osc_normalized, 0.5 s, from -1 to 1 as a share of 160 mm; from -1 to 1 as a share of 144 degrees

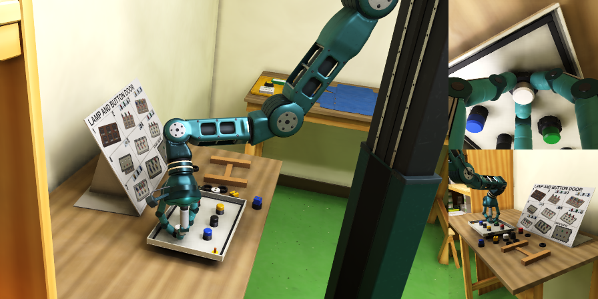R 494 56 42, 0 0 -100, 10 -100 0, 18, tips 0 -17 150, 15 9 151, -15 9 151. Base. Camera 643 970 696, -24 -88 -42, -97 22 9

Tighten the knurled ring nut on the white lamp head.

[-0.001, 0.005, -0.007, 0.001, 0.000, -0.276, 0.97, 0.000, -0.006, 0.004, 0.007, 0.005, 0.011, -0.004, 0.003, 0.004, 0.000, 0.000, 0.000]
